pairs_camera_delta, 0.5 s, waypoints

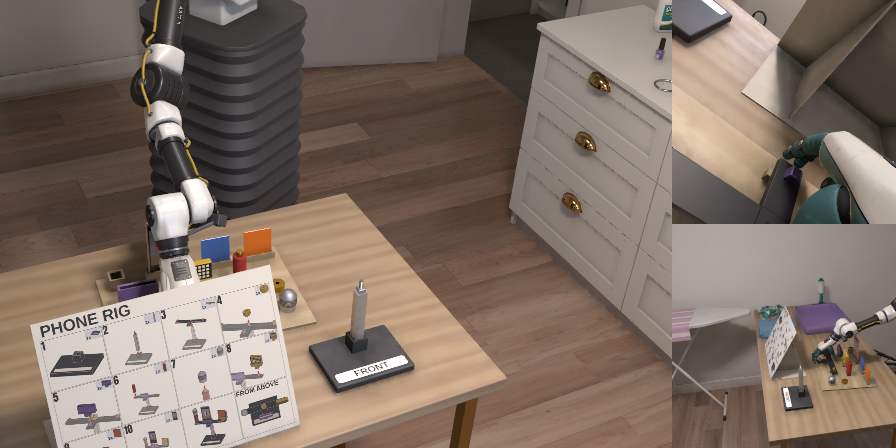R -288 192 2021, -5 81 58, 37 56 -74, 96, tips 15 -13 123, 24 106 124, 6 106 125, -10 40 66, -21 39 60. Base. Camera 1373, 5 -81 -58

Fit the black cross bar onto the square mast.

position x=+0 y=+0 z=+0 grip=-26 thumb thumb_x=+0 thumb_y=+21 thumb_z=+3 index index_x=-1 index_y=-15 index_z=+2 middle middle_x=+0 middle_y=-13 middle_z=+1 ring ring_x=+0 ring_y=+0 ring_z=-1 little little_x=+0 little_y=+0 little_z=-1 | base forward=+0 left=+0 turn_left=+0.0
